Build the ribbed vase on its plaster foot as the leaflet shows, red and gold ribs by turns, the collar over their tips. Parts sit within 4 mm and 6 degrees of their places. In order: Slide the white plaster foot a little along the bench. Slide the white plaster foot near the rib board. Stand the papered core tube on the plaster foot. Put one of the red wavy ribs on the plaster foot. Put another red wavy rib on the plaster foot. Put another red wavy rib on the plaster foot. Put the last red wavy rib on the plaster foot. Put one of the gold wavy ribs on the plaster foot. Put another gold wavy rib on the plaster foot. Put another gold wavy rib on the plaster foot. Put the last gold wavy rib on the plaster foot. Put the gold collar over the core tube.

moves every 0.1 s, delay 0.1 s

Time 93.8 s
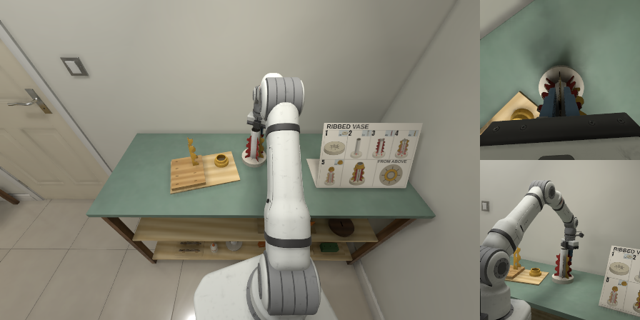C545 R524653437500600500592500460014e524554352

R500491500
R500481500
R500468499
R500459499
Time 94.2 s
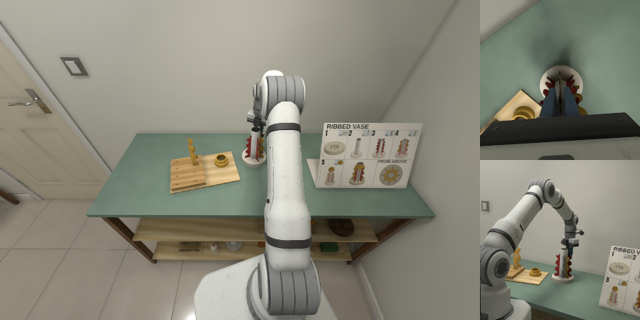C545 R523646437500600500592501460014e524551350

R499456498
R496459497500501500500
R487470494500504500500
R477483489499508500500
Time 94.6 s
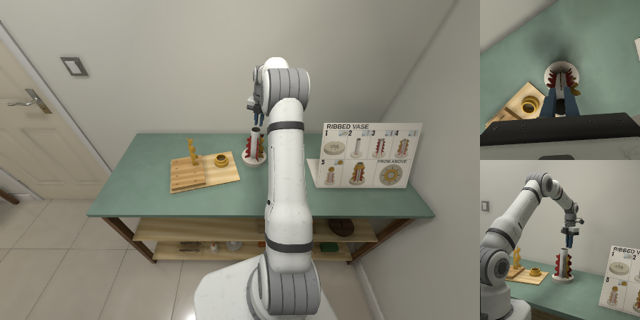C545 R521630436500600501591501458014e523545345

R462495482499513500500
R449502476500516500500
R442505472500518500500
R440505471500520501500
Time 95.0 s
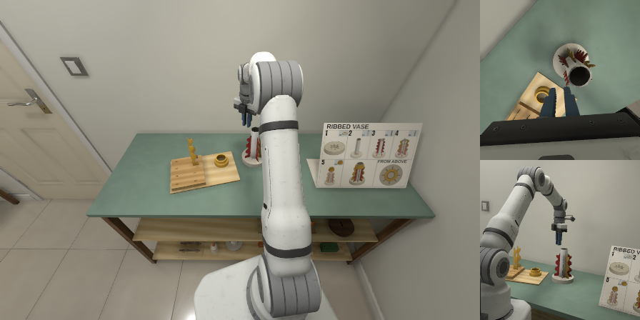C545 R502629427500600500579500439014e515540339

R439506472500521501500
R439505471499520501500
R439506471499520500500
R439505472500520501500
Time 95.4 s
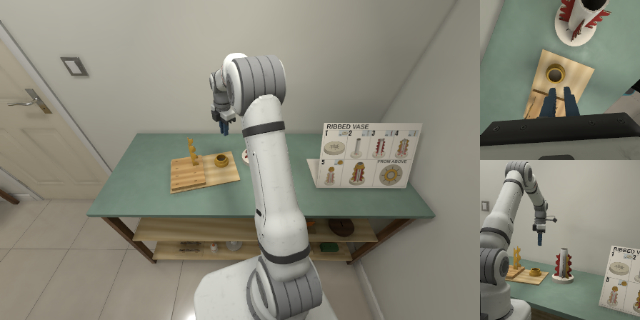C545 R477632415500600500558500419014e505537332

R440505472500520501500
R443505473499519501500
R452505476499516500500
R461504481500513500500
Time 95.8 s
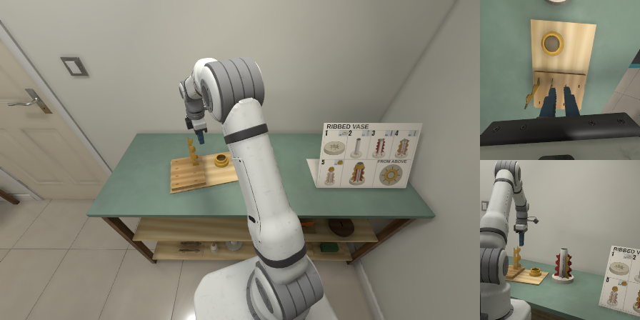C545 R453634404500600500535500406014e495537328

R474502487500509501500
R484501493500505501500
R493500497
R498500499500501500500
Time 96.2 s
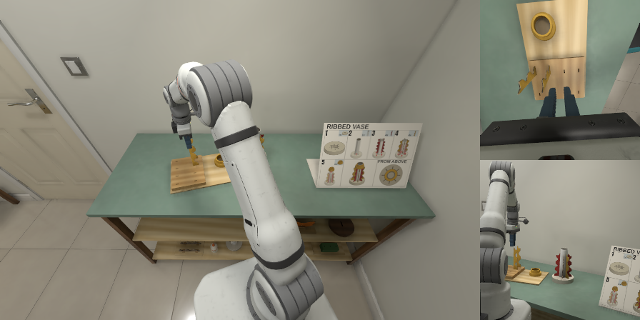C545 R445635400500600500526500404014e491538327

hold
hold
R500499507500500500511
R499500514
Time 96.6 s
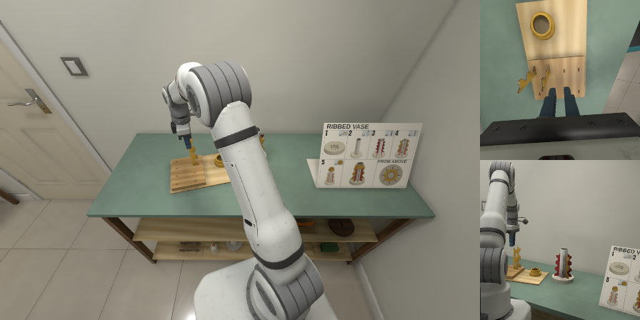C545 R445635401500600500526500403014e491538328

R500503521
R500507522
R500515516
R499524507
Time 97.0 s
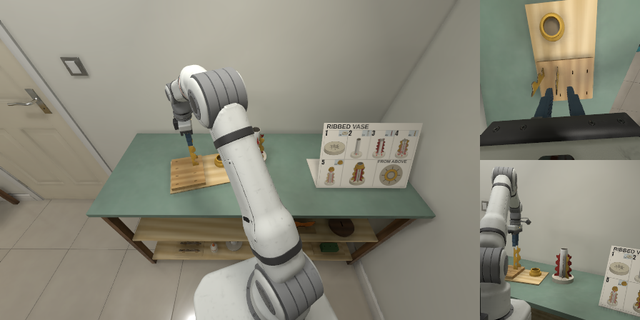C545 R445638409500600500525500403025e489544333

R500529502
R500528500500500501500
R500522499
R500514499
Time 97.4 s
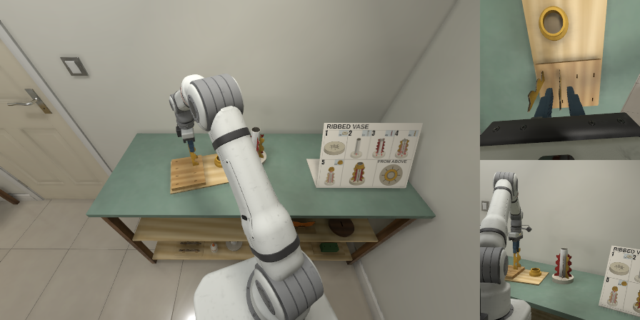C545 R445649409499600500526500403025e488548337

R500507499
hold
hold
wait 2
R500499500500500500476
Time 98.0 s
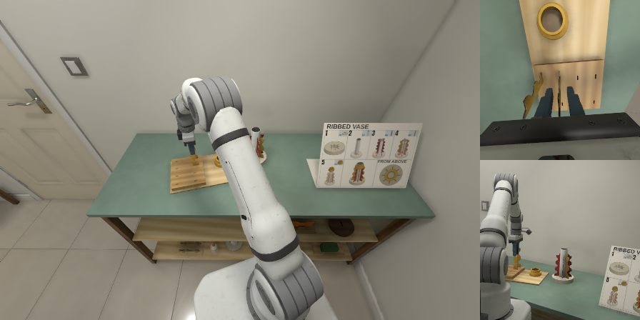C545 R445651409499600500525500403025e487548337

hold
hold
hold
hold
hold
